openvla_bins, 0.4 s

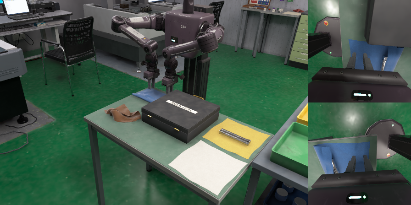R -18 -108 1778, -1 88 48, 67 -35 65, 23. L 99 -55 1684, -2 87 48, -68 35 -65, 21. Base. Camera 797, 1 -88 -48

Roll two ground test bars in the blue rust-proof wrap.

132 132 136 128 128 128 54 132 132 135 128 128 128 50 128 128 128
